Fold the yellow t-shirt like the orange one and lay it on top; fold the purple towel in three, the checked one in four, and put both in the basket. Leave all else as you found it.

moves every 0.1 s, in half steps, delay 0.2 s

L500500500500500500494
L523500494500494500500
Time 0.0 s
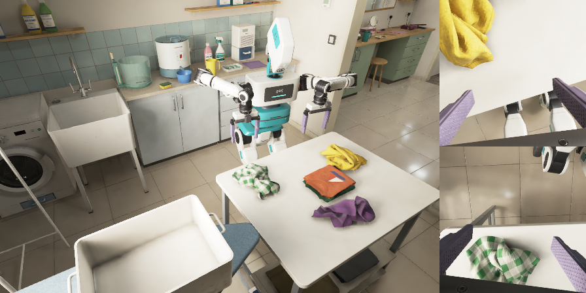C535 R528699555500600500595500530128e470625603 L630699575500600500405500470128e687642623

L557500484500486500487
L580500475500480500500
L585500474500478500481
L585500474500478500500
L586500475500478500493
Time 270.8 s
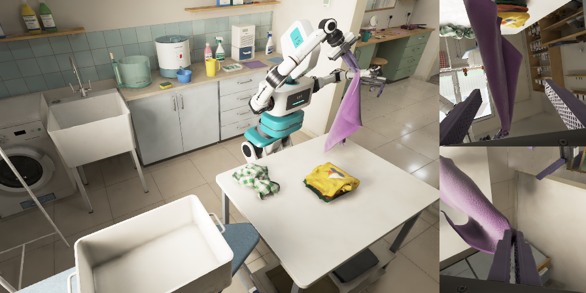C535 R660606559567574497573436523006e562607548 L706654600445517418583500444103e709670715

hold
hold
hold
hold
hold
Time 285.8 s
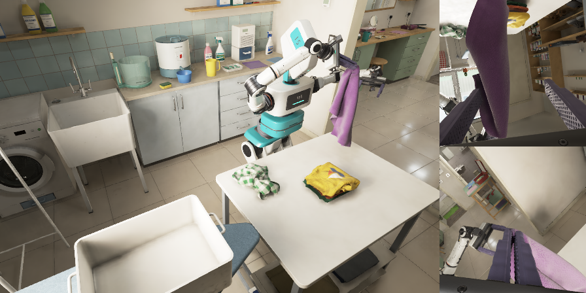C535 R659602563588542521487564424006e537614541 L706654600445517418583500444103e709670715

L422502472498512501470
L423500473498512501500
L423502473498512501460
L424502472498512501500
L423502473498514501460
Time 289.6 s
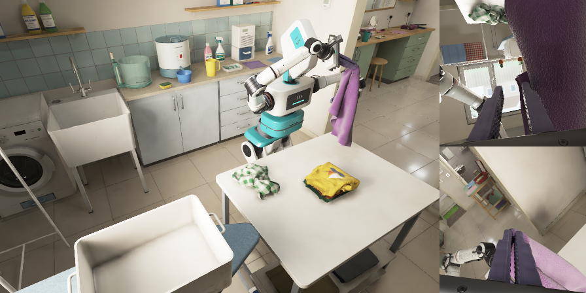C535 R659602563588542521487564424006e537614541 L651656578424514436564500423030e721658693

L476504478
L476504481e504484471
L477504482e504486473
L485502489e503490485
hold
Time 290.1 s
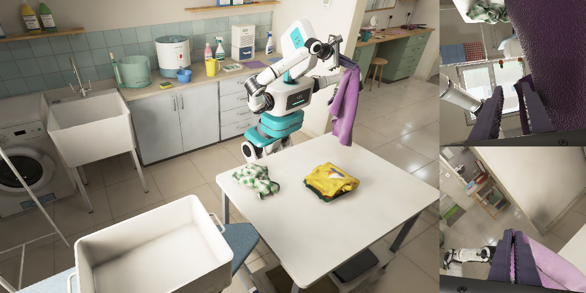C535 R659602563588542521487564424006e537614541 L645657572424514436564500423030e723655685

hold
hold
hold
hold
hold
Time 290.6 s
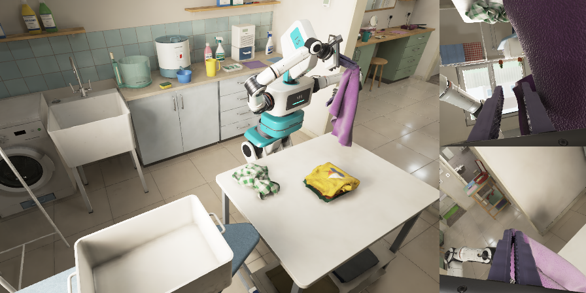C535 R659602563588542521487564424006e537614541 L644657571424514436564500423030e724654683

hold
hold
hold
L500500500500500500469
hold
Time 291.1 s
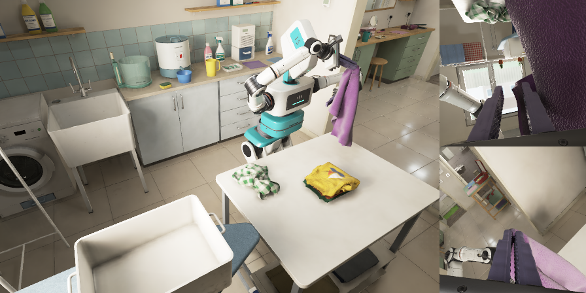C535 R659602563588542521487564424006e537614541 L644657571424514436564500423030e724654683

hold
hold
hold
hold
hold
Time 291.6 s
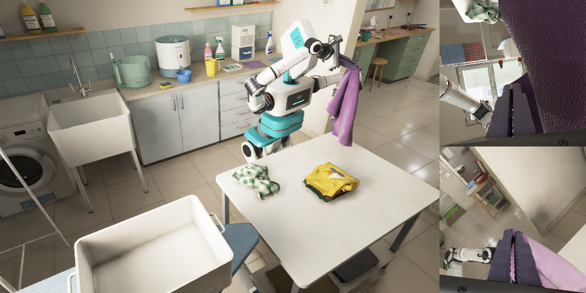C535 R659602563588542521487564424006e537614541 L644657571424514436564500423003e724654683

hold
hold
hold
hold
hold
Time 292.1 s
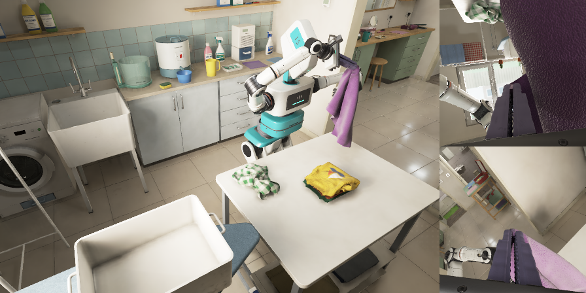C535 R659602563588542521487564424006e537614541 L644657571424514436564500423003e724654683

hold
hold
hold
hold
hold
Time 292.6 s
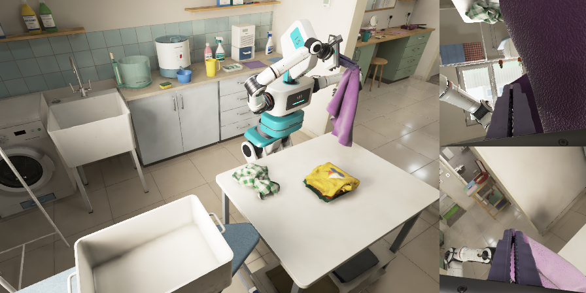C535 R659602563588542521487564424006e537614541 L644657571424514436564500423003e724654683

hold
R495496488486496502500 L523496502499500490500
R492494475473490502500 L547494503499498480500
R491492471469488503500 L558492504499496474500
R490494469467488504500 L558490504499496474500
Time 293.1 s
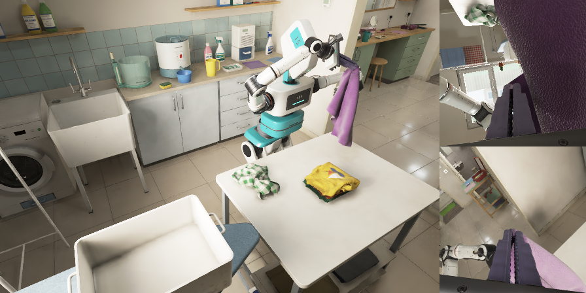C535 R658601561587544519488558420006e537614541 L647657571425517436564496424003e723653684

R490496472467488504500 L558486504498496476500
R491500474467490504500 L557484502498496476500
R491502474467490504500 L555482501499496474500
R491502474466488503500 L555480501498496473500
R492506475469488503500 L554478499498496476500
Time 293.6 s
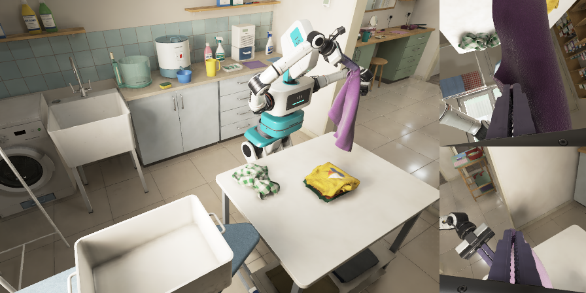C535 R655600554584553514496531405006e541613541 L663653572433533433565481426003e722651688

R492510475469490503500 L554476496498496476500e495476497
R494510477467490504500 L554474496499498474500
R492510478467488504500e497496505 L554472496499496474500
R495512481467488504500 L551470496498496476500
R496516480467490504500 L550468495497496474500
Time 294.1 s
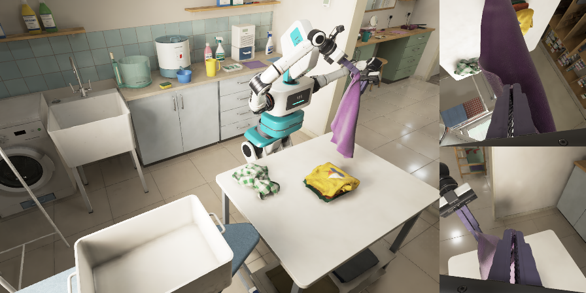C535 R654602548581558507506504400006e543613541 L676648572444545431561467428003e720645687

R496516480467490504500 L550466492498496473500
R495518478467490504500 L550466492499496474500
R496520480467488504500 L548464492498496476500
R500520482467490504500 L546462490498496476500
R503522485467490504500 L545458488498496476500
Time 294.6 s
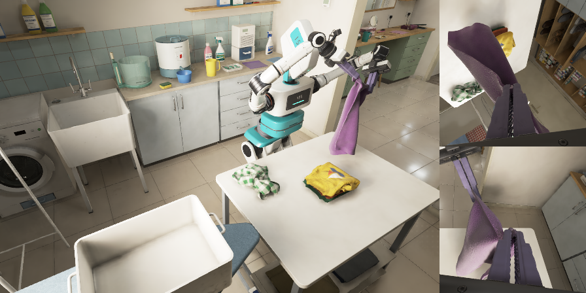C535 R653607543579562497517474405006e542613541 L689638569458556429554452430003e719637683

R503524485467490504500 L545458488498496476500
R506526485467490504500 L541458487497496474500e484460477
R510526487467490504500 L538456484498496473500
R512526490467490504500 L537456482497496474500
R511526491469490503500 L536458483498498478500
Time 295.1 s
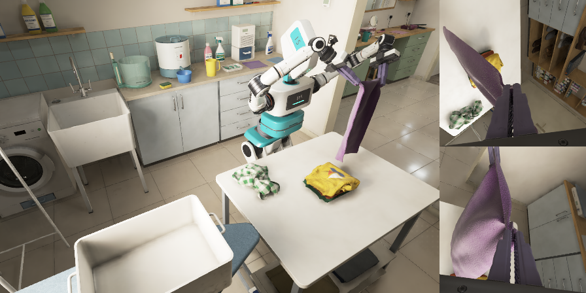C535 R655614539577562486529445422006e541614540 L702626566476564427542439433003e716628677

R505518493480494504500 L524472491498498486500
hold
hold
R500500500500500500495 L500500500
hold
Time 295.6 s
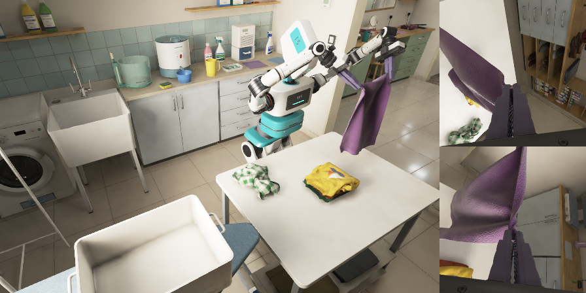C535 R657618538577560480535433435005e541615539 L708619563486566426535433434003e712622671

hold
hold
hold
hold
hold
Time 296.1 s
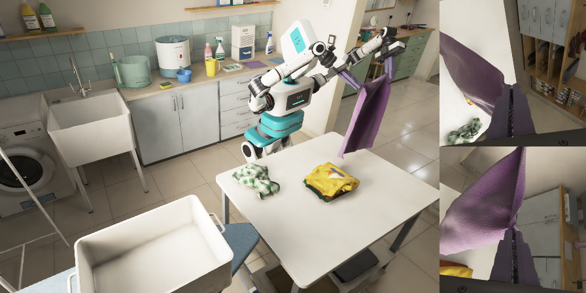C535 R657618538577560480535433435003e541615539 L708619563486566426535433434003e713622671

hold
hold
hold
hold
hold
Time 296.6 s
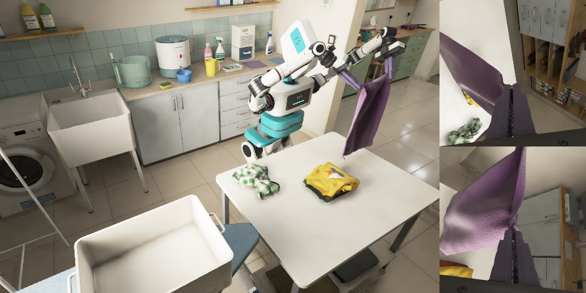C535 R657618538577560480535433435003e541615539 L708619563486566426535433434003e713622671

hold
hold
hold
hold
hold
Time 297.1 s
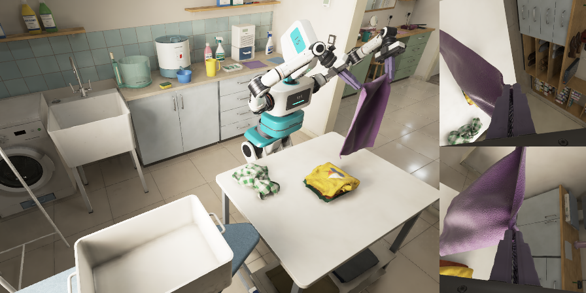C535 R657618538577560480535433435003e541615539 L708619563486566426535433434003e713622671

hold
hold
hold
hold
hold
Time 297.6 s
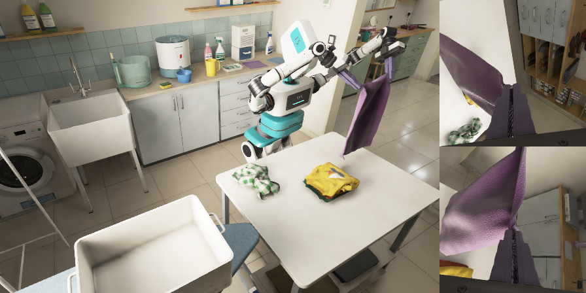C535 R657618538577560480535433435003e541615539 L708619563486566426535433434003e713622671

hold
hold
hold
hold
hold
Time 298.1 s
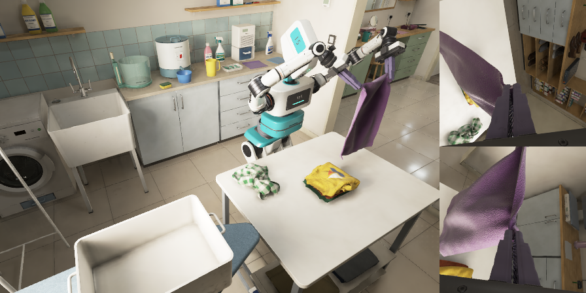C535 R657618538577560480535433435003e541615539 L708619563486566426535433434003e713622671

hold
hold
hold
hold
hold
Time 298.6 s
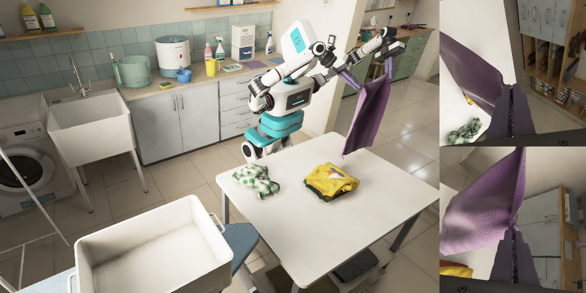C535 R657618538577560480535433435003e541615539 L708619563486566426535433434003e713622671

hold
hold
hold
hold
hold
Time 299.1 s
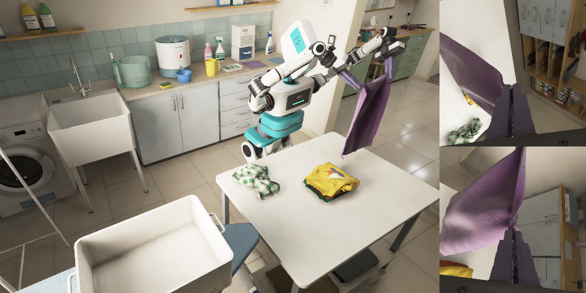C535 R657618538577560480535433435003e541615539 L708619563486566426535433434003e713622671

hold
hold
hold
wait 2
R513506481 L516506482
R529512463 L530512464
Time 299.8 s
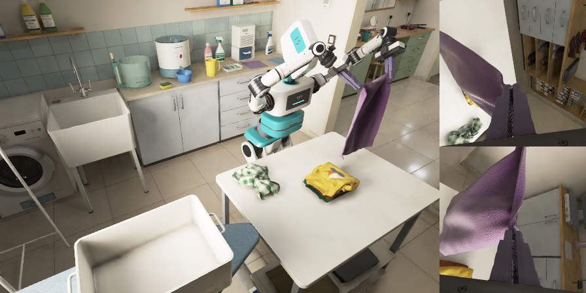C535 R657618538577560480535433435003e541615539 L708619563486566426535433434003e713622671

R537516454 L537516454
R535514455500502500500e525504495 L535512455
R532512457e525504495 L532510457
R532512457e528508493 L535512458
R534514453e529510491 L537514456
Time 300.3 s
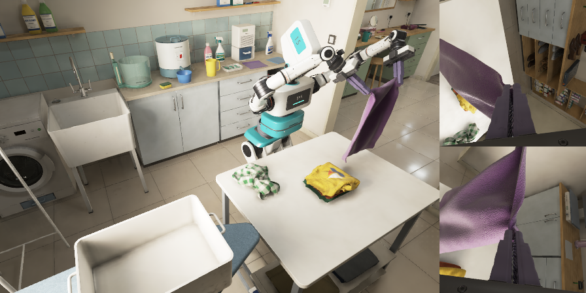C535 R665621528577561480535433434003e546617537 L715622553486566426535434434003e713622664

R530516462e526510494 L533516462
R511522488e503508495 L514522488
R493530516498502501500 L494530518
R482536531 L483534533
R482538531498502501500 L481536534
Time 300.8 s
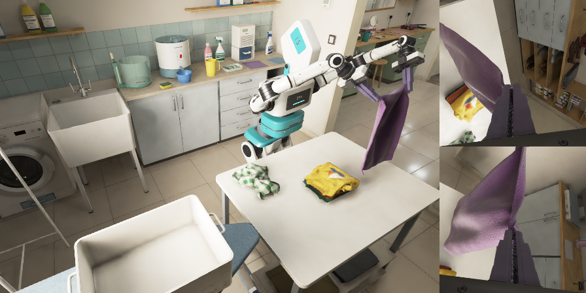C535 R671626520577560480535433434003e552619535 L722628545486566426535434434003e713623655

R483538530500502503500 L484540531e511518548
R482538531500502503500 L484540531
R481538534501502504500 L483536535501502502500
R480538535505502506500 L480538538504502502500
R480538535505502506500 L480538538507500502500
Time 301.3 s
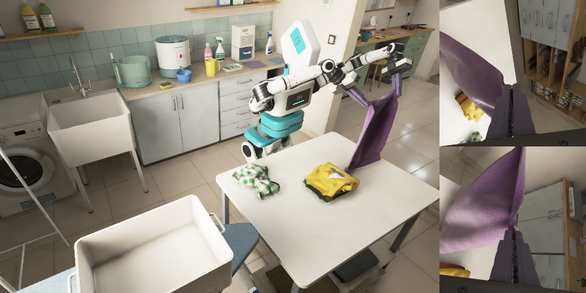C535 R666637529576561477535433435003e545620535 L717638554486566426535433434003e717629669

R478538536505502506500 L480538538507500502500
R480538538505502506500 L480538538505502503500
R480538538505502506500e490492506 L481538539507502505500
R481538537506502508500 L482538538509500505500
R481536534509502508500 L481536534511500504500
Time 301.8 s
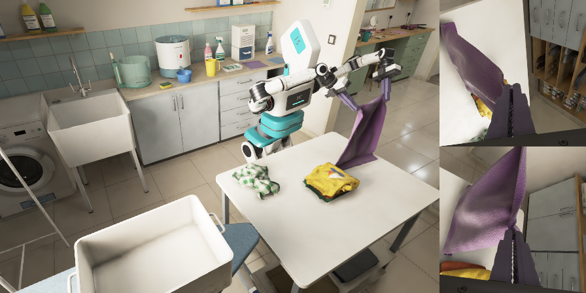C535 R661647539572566479537437431003e542621535 L712649564484569429537437431003e719635679

R480536532509502508500 L483536533511500504500
R480536532509502508500 L483534535512500505500
R481534534509500508500 L483534535512500505500
R483534533511500509500 L483534535512500505500e497508518
R483534533511502509500 L481536534512500505500e497508518
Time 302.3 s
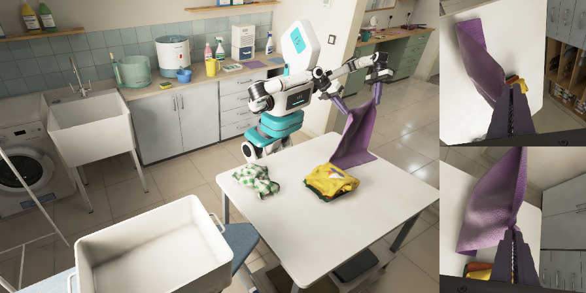C535 R657656547568571482539444427003e540620536 L707657573482574435539445427003e719640685

R481536534509502508500 L481534534511500504500
R480540538511500509500 L481540537512500505500
R478544539513500510500 L479544541514500507500
R478546539513500510500e502500499 L478546542515500508500
R478546539513502510500 L479546544516500507500
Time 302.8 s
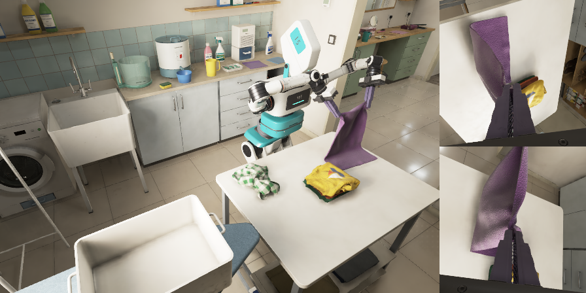C535 R651667558562578489542455421003e541620535 L702669583479580444542455421003e719643690

R476546540513502510500 L478546542515500506500
R478548542513500510500 L478546542514500507500
R478546542513500510500 L478546542515500508500
R476544540512500511500 L479546544516500507500
R478544539513500510500 L478544542516500507500
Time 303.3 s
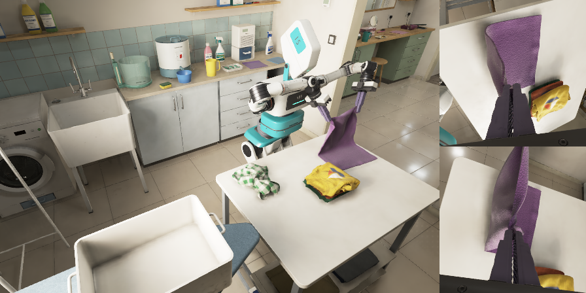C535 R646678568556583497544467416003e542621534 L696680593475585453545467417003e719650695

R478544539515500511500 L479544541516500507500
R480544538515500511500e513506497 L479544541516500507500
R480544538515500511500e515506496 L479544541516502507500
R480542538515500511500e515510493 L478542539516502507500
R477542538515500511500e516512492 L480542538516500507500
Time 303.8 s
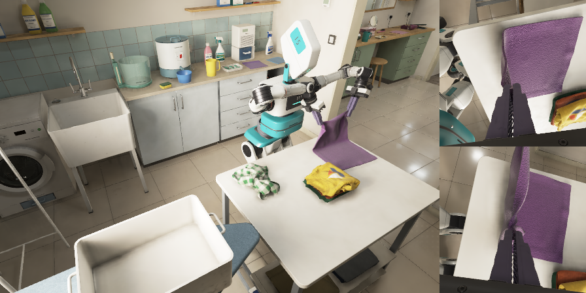C535 R640691580547588509546483413003e545623533 L690694606469589467547484413003e718656699

R478544539515500511500e518514490 L479544541518500509500
R481540537513500510500e518514490 L481538537515500508500
R487524522511500507500e510510494 L488524523509500505500
R495508507
hold
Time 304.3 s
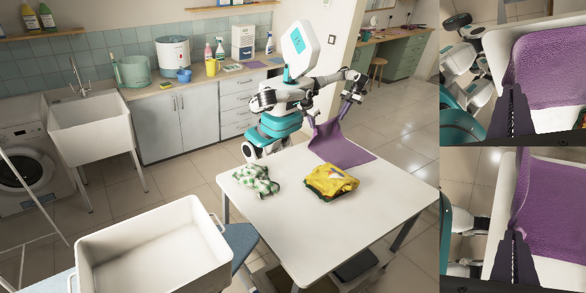C535 R634702590539590520547499412003e550626531 L684705616463590479547499412003e717661702

hold
hold
hold
hold
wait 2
R505506488503500503500 L508504488504500502500
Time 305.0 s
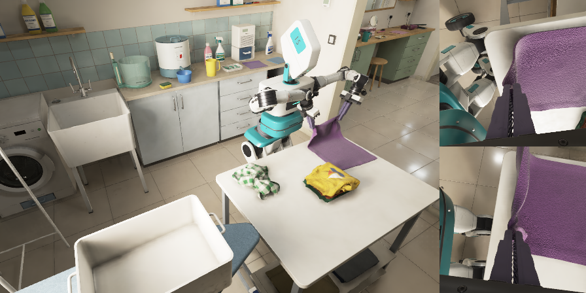C535 R634703590539590521547500412003e550626530 L684705616463591480547500412003e717661703

R513512478505500506500 L518510475510502502500
R517516473506502508500 L522514466510502502500
R515516474506502508500 L520512468508500504500e513462456
R515514474506502508500 L520510471508500504500
R515514474506502508500 L521510469508502501500
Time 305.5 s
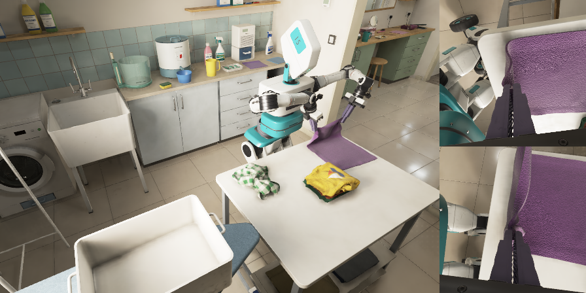C535 R636705586536590523546504411003e551630529 L687707612461591485546505411003e720656696

R515518474506502508500 L520516471510502502500
R515522474506502508500 L520520471510502502500
R516524476506502508500 L521524472510504502500
R515526474506502510500 L519524473511504501500
R515526474506502510500 L519522473511502501500
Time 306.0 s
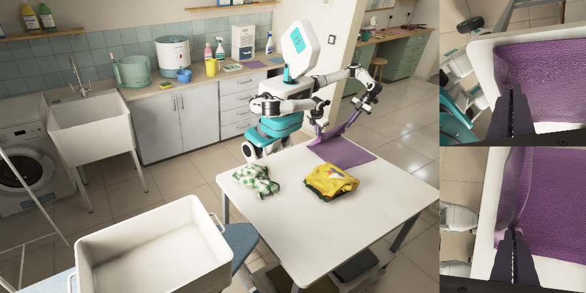C535 R641710579530591529544514411003e554636526 L693711603459591495544515411003e722648683

R515526477506502508500 L519522473510502502500
R515530477506502508500 L518528475511504504500
R515536477506502510500 L518534477514504504500
R515540477507502512500 L519538476514502504500
R516542479507500512500 L518536477513502503500e496502439
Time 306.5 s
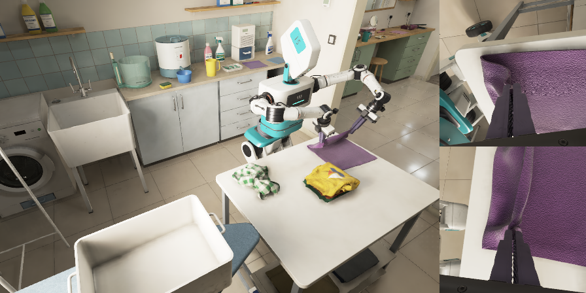C535 R646717572523591534541523412003e560642524 L698718596456590506540525412003e724646667

R513538484506500510500 L513534484513502503500
R507536489506500508500e528520503 L509532489511502501500
R506534492506498508500 L508532494511500501500
R505532493506498508500 L508528494510500502500
R502520496 L505516496507500502500
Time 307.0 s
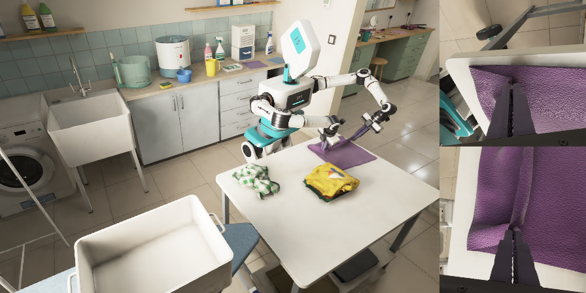C535 R649728568514590541539533414003e567650523 L701728591454587517538537415003e723648652

hold
R499502498498500501500 L500500500
hold
R496502498500500503500 L500500500
R490490498502498506500 L493492498504500502500
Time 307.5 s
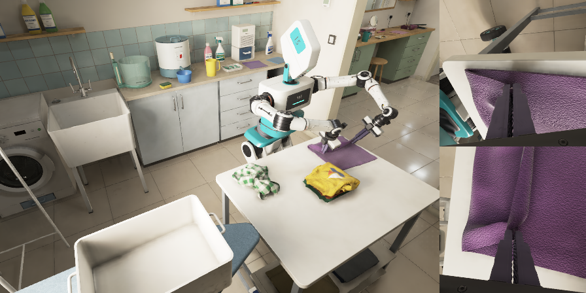C535 R650731567512590543538536415003e570653523 L702731590453586521537540417003e722650647

R485478494506496510500 L486486496508500504500
R481474493507496515500 L483482496509500505500
R481472493507496515500 L483482496509500505500
R482470494509496514500 L483482496508500504500
R484474493509496514500 L483486496508500504500
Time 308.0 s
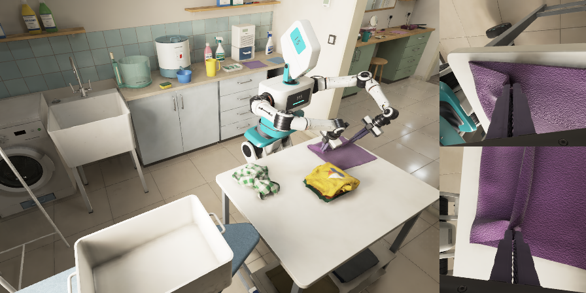C535 R647727566505588546537541417003e571653524 L699729589452584524537545418003e722650644

R498494491509494514500 L499496493512500505500
R512516490512494514500 L514508491514500507500
R521526491513496513500 L522516489515500508500
R521526491512496511500 L524516491515500506500
R518524493511496509500 L520512493514500504500
